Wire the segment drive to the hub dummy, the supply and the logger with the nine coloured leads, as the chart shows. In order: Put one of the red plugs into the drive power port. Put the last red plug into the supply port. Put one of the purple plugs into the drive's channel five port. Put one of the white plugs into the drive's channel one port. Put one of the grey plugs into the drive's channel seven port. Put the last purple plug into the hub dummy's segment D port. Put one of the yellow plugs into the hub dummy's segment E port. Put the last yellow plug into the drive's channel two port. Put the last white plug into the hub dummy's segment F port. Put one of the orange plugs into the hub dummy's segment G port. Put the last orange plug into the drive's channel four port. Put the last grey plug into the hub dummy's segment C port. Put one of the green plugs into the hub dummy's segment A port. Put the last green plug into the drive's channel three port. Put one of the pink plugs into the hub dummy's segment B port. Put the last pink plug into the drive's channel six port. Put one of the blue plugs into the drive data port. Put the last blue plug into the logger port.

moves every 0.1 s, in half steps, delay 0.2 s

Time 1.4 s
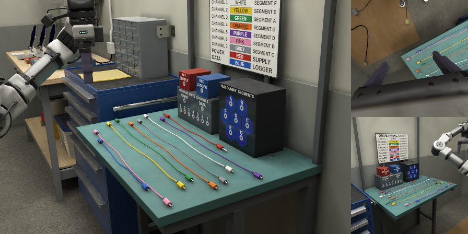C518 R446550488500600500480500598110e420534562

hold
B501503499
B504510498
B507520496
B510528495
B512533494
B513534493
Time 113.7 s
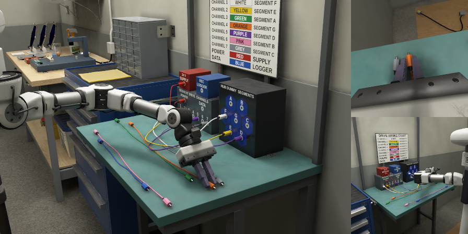C518 R522637504537570439415500448014e430590595

R512458508500484500500
R513434515500474500500
R511426523500466500500
R507438537500462500500
R503454548500462500500
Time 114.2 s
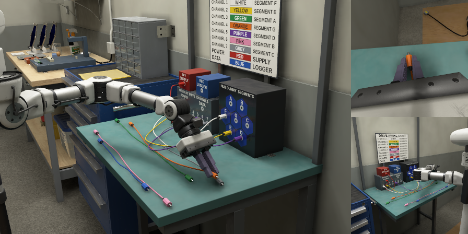C518 R525628506545571445423500436014e430583596

R503468555500462500500
R501474558500460500500
R500478560500460500500
R498480564500462500500
R498482564500462500500
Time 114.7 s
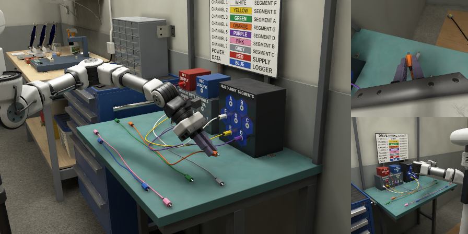C518 R526617520561571465450500413014e423568600

R497484565500462500500
R497486565500462500500
R500488564500462500500
R502490565502460501500
R504490566502460501500
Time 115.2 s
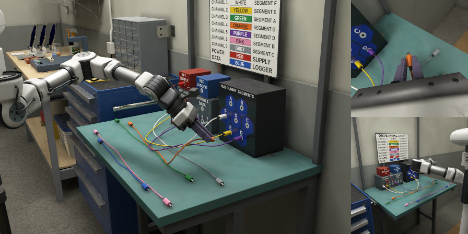C518 R525613538570571490486499401014e416562604

R508490566500462500500e500484496
R514492567500462500500
R525496568500462500500
R535500566500462500500
R546506562500464500500
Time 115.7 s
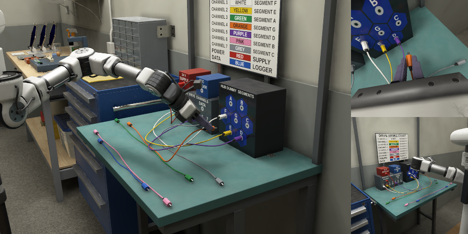C518 R527611554569571513518500402014e416559603

R553510557500468500500
R549510546501476498500
R538506532501484498500
R519504516500490500500
R506502505
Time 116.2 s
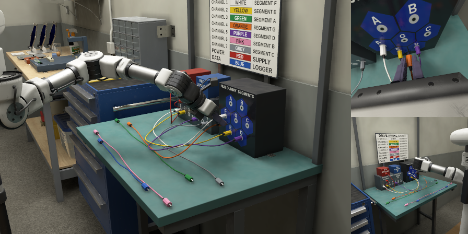C518 R540613570563571532546500411014e426562597

hold
hold
R509500504501500498500
R520500510502498496500
R523500511
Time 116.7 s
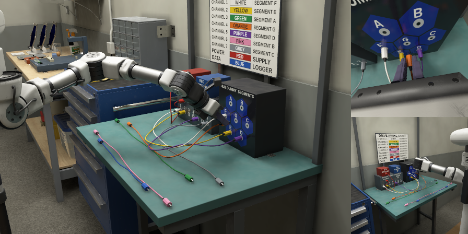C518 R542613571562571534548500412014e427562596

R519498511501498498500
R515498510
R514498507
R513500506
R514500509
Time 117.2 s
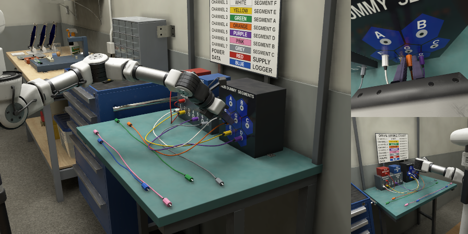C518 R546613573563570535549500413014e429563594

R515500510
R517500511
R515500510
hold
hold
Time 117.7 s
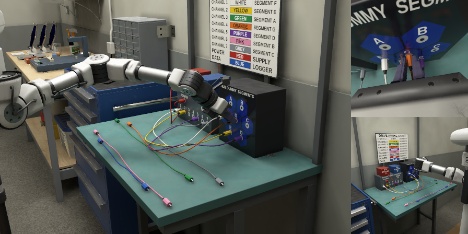C518 R549613574562570535549500413014e431564593

R504500502
R498498499
R496498498
hold
hold
R496498498500500500510
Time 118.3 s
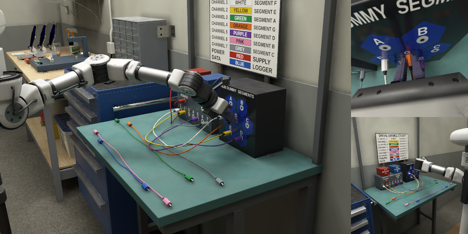C518 R549613574563569535549500413014e431564593

R496498498500500500509
hold
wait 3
R491500496
R471496486499500502500
R447490472e475474515
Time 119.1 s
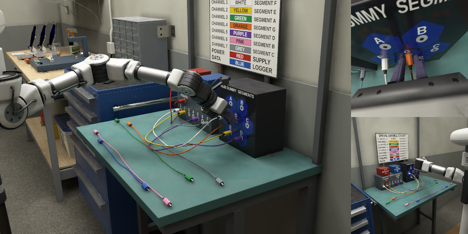C518 R548613574563569535549500413023e430563594

R423488458501500503500
R409490454501498503500
R403490457499496502500
R399492474499490502500
R396492499499478502500
